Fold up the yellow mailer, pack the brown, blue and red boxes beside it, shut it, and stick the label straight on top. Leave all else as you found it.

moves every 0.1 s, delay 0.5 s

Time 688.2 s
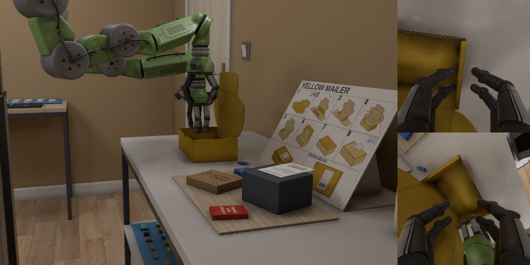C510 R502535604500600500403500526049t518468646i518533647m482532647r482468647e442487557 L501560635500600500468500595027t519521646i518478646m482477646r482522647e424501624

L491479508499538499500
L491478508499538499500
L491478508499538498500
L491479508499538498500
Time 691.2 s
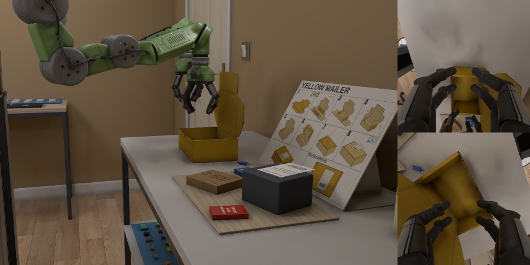C510 R502543604500600500403500526049t518468646i518533647m482532647r482468647e442494557 L491537645502600492596500528028t519522646i518478646m482478646r482522647e418498630

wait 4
R501503478500514500500t500495500i500504500m500505500r500496500
R503507456500528500500t500490500i500510500m500510500r500490500
R504509444500536500500t500485500i500515500m500515500r500485500
R505508444500536500500t500483500i500518500m500518500r500482500e492512472 Le502499500
R505508444500537501500t500482500i500518500m500519500r500481500e493512474
R505509445500537501500t500483500i500518500m500518500r500482500
R505509446499536501500
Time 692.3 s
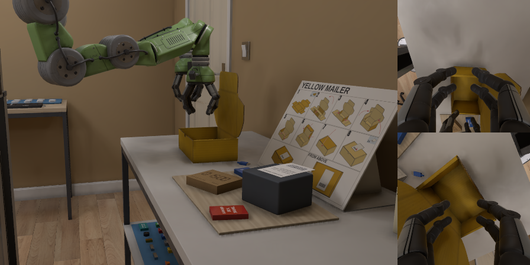C510 R503544596500600500410500543056t518464647i518536647m482536647r482465647e441496552 L491537645502600492596500528028t519522646i518478646m482478646r482522647e418498630

R504510446499536500500m500506499r500494499
R504509445499536500500i500502499
R504508445499536500500
R504509445499535501500
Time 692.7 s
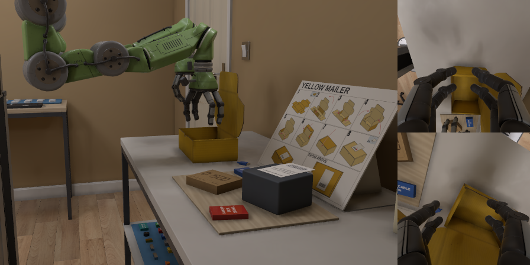C510 R505548574500600501443499582099t518442647i518557647m482557647r482443647e437500540 L491537645502600492596500528028t519522646i518478646m482478646r482522647e418497630

R504509447500535500500
R504511450500534500500
R504513452499532500500
R504516456499529500500
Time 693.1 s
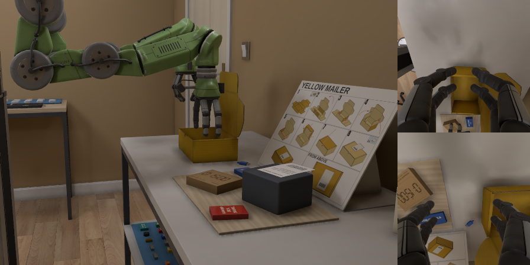C510 R507551552500600500491500600111t518437647i518563647m482563647r482437647e433501532 L491537645502600492596500528028t519522646i518478646m482478646r482522647e418497630

R503517457499528500500
R503518458499527500500
R503516461499526500500
R501510476500517499500
